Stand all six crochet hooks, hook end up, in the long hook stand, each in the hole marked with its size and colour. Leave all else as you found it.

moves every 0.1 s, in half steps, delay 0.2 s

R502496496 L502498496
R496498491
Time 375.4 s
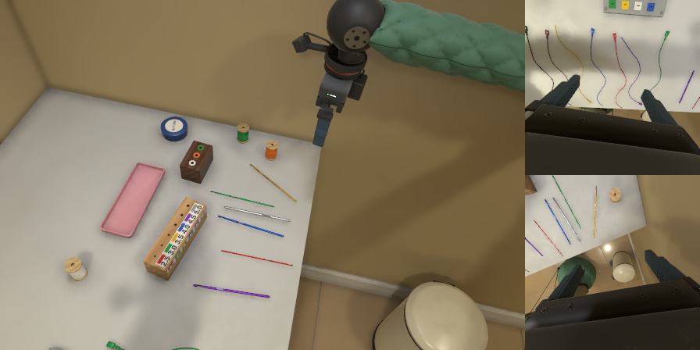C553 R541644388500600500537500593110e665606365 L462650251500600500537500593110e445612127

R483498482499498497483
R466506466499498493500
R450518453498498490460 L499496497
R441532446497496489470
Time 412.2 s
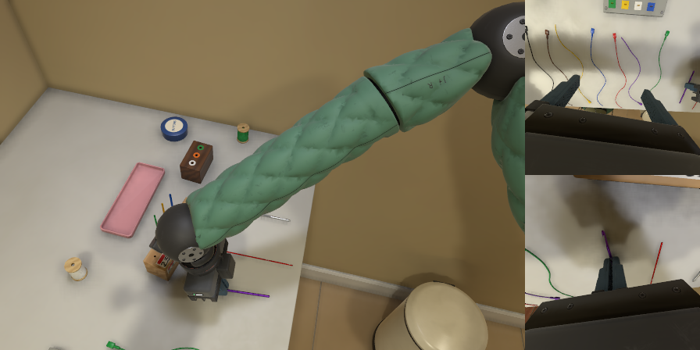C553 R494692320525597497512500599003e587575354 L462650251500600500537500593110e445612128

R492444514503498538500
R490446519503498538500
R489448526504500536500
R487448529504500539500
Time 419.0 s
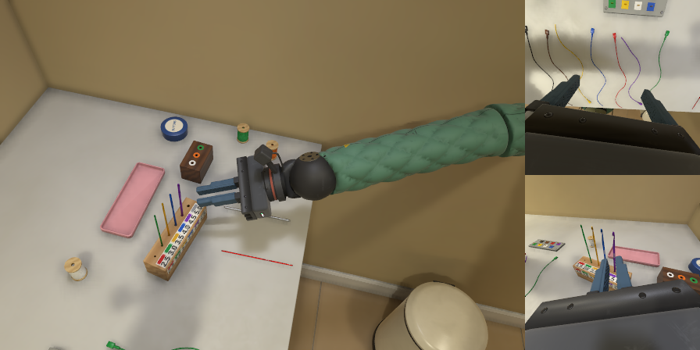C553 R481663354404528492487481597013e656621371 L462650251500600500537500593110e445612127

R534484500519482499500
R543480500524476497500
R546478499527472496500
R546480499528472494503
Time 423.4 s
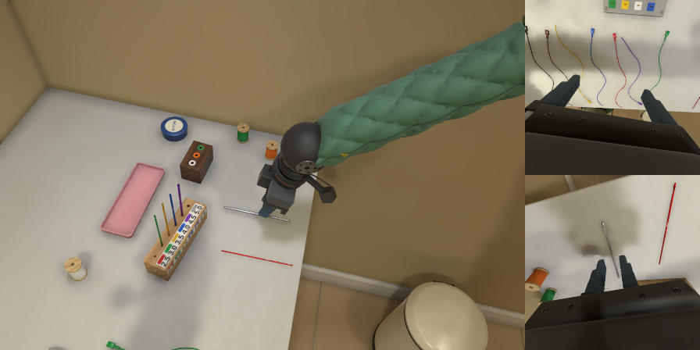C553 R514685363475597505480500402025e627553344 L462650251500600500537500593110e445612127

hold
R504508497
R504520497
R503528499
R503528499
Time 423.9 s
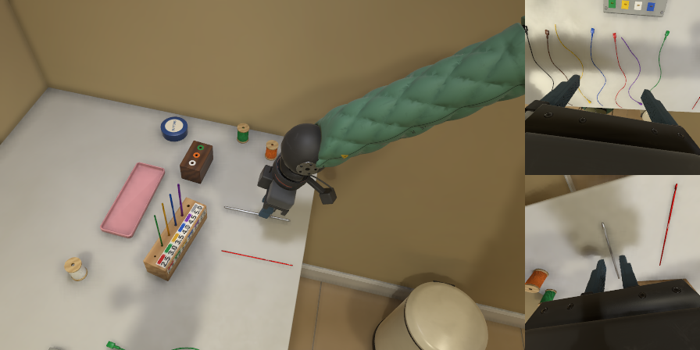C553 R514686363475597505480500402025e626553345 L462650251500600500537500593110e445612127

R501520498
R502512496
hold
R501498498
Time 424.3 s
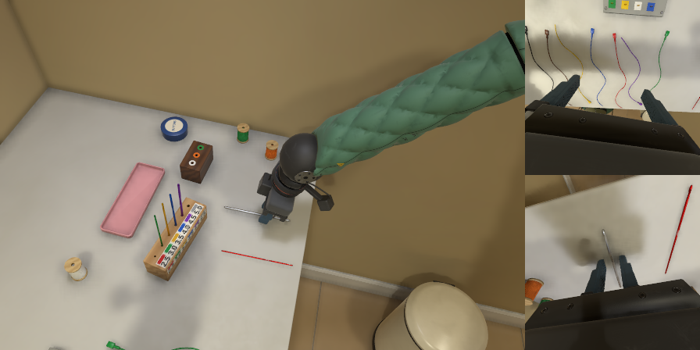C553 R514692363475597505480500402025e623555346 L462651251500600500537500593110e445612128

R501496498502500501475
hold
hold
hold
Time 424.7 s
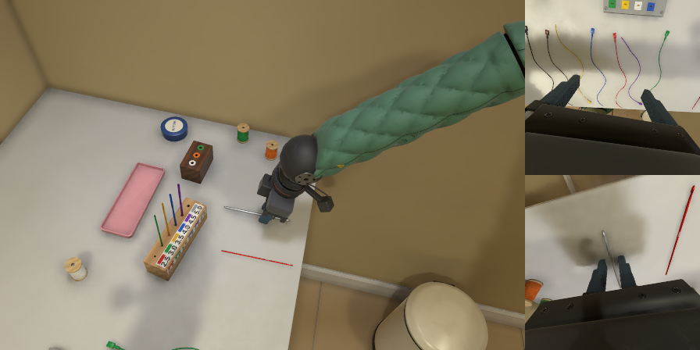C553 R514692363475597506480501402010e622554346 L462650251500600500537500593110e445612127

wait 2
R501490498494504499500
R501480498487512495500
R499470502479518493500
R496462500475522491500
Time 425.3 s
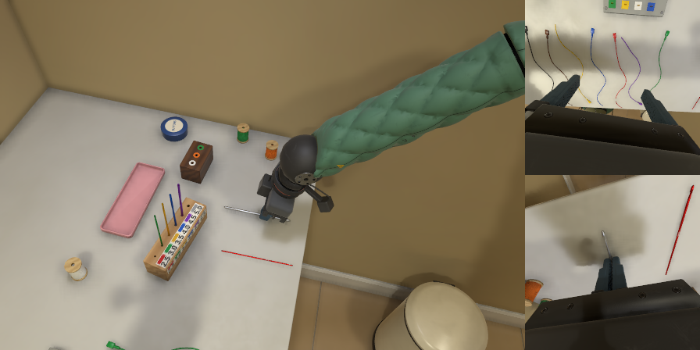C553 R514692363475597504479499402004e623555346 L462650251500600500537500593110e445612128

R491460500472526489500
R487458500472528489500
R486462501471526491500
R484462500471526491500
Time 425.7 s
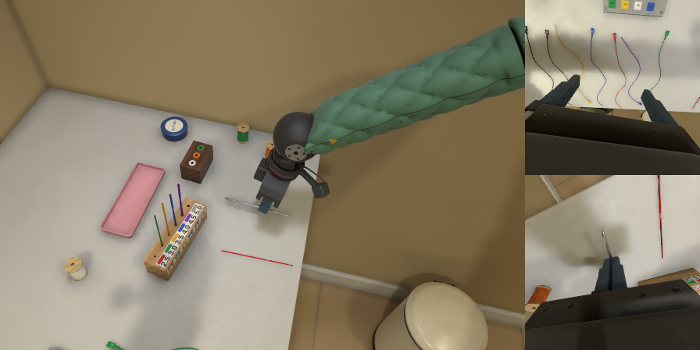C553 R513685364481598491463484408004e628561351 L462650251500600500537500593110e445612127

R481462501471526491500
R478460499473526490500
R476462498472526489500
R476464498471526491500
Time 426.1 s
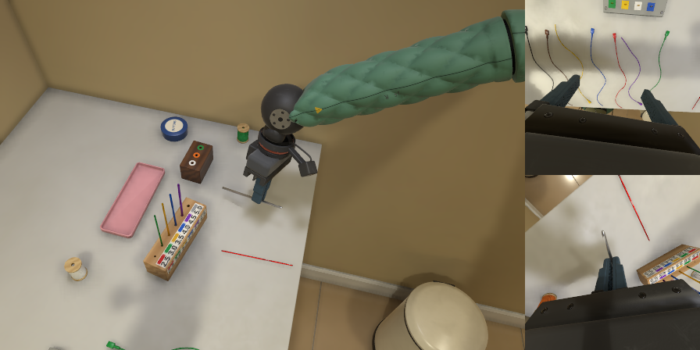C553 R509678364484595473445469422004e628566354 L462650251500600500537500593110e445612127

R473466499471526491500
R472466501471526491500
R470466497472526489500
R470466497472528489500
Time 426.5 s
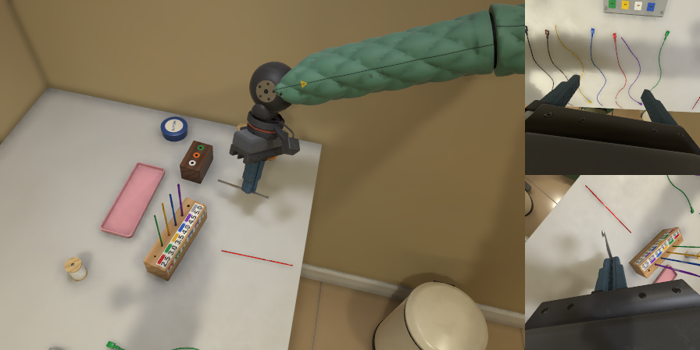C553 R503671365484589457429459443004e624569356 L462650251500600500537500593110e445612127

R468468496471526491500
R470470497472526492500
R470472497472526492500
R471472496471526491500
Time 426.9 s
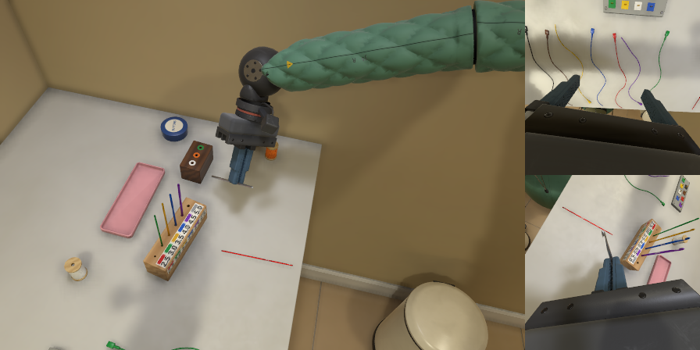C553 R497665365480579442417455467004e620572358 L462650251500600500537500593110e445612127

R469474495469528490500
R469476495472526489500
R469478495472526489500
R470478493471528491500
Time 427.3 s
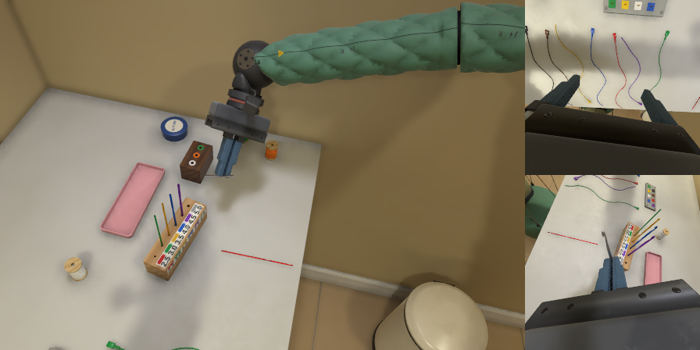C553 R491660365474569432411456490004e616575360 L462650251500600500537500593110e445612127

R472480492471528491500
R474482493472526492500
R475486491472526492500
R478488490471528491500
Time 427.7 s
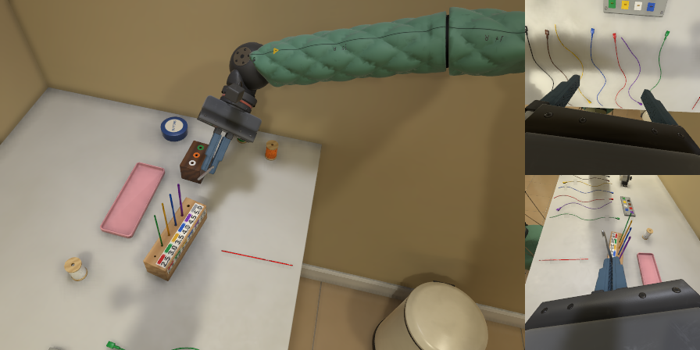C553 R483656364463554425408465519004e614578361 L462651251500600500537500593110e445612127

R481488490472528489500
R482490488472526489500
R484492487472526492500
R486496488472526492500
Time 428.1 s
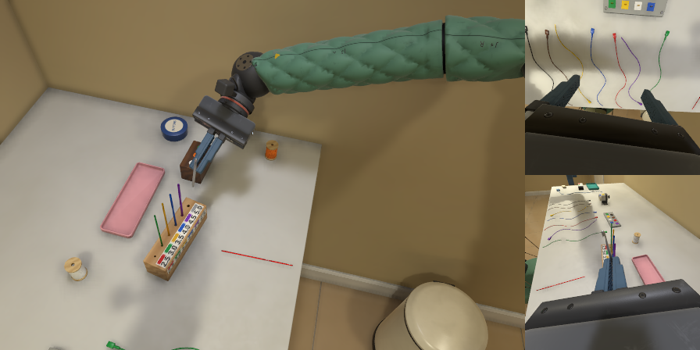C553 R478654363451541423413478543004e615581363 L462650251500600500537500593110e445612127

R490496490477522492500
R494498490480518494500
R498498492487512495500
R501498494492508498500
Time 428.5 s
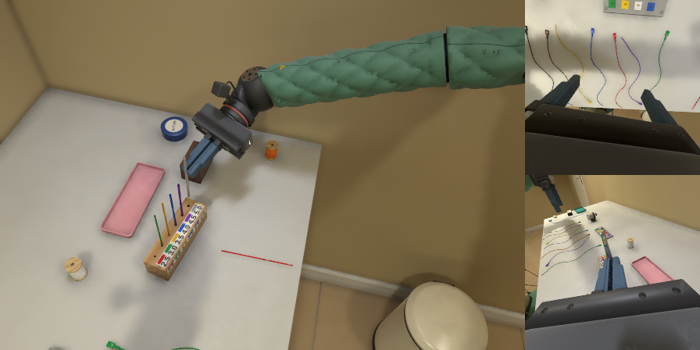C553 R474654360440530426421494561004e618584365 L462650251500600500537500593110e445612127

R500496496
hold
hold
hold
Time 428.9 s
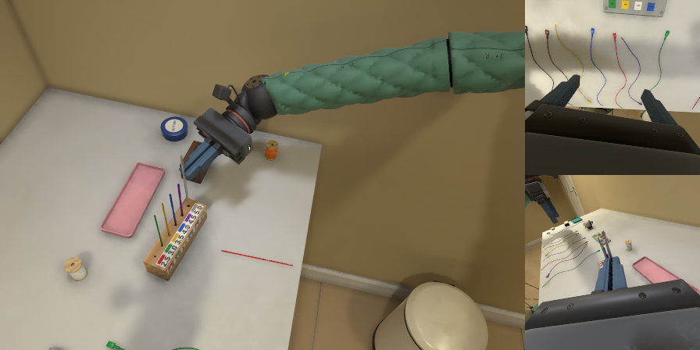C553 R474654360436526428425500566004e620586365 L462650251500600500537500593110e445612127

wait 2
R501506498
R503514499
R503520499
R501516498
R501508498
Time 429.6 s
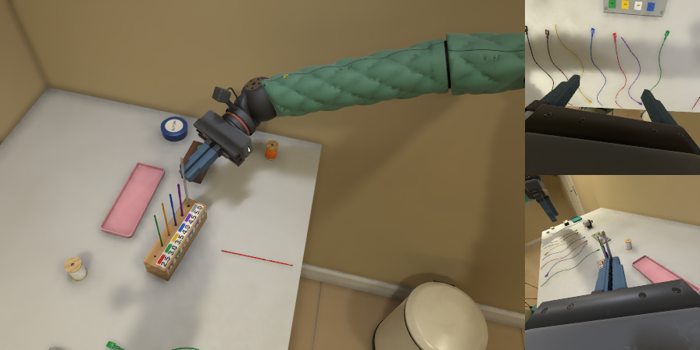C553 R474656360436526428425500566004e620587366 L462650251500600500537500593110e445612127

hold
R502496496500500500500
hold
hold
hold
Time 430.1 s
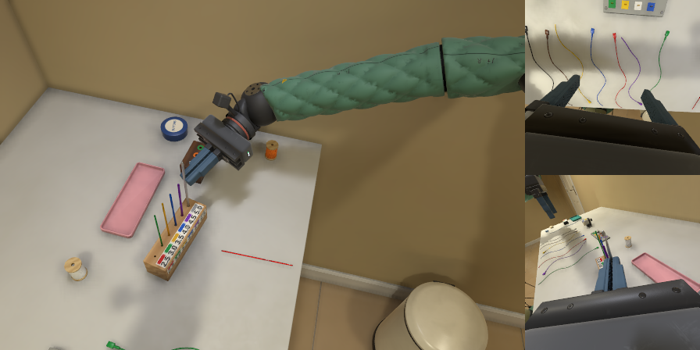C553 R474659360436526428425500566004e619588366 L462650251500600500537500593110e445612127

R501514498
R502534496
R503540499
R503532499500500500510
R504516497
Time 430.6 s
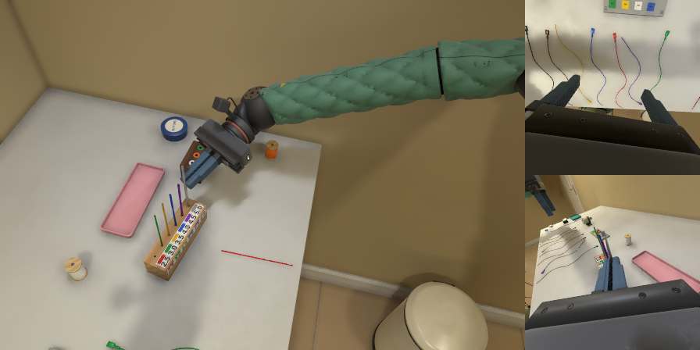C553 R474663360436526428425500566004e618590367 L462650251500600500537500593110e445612127

R502502496
hold
hold
hold
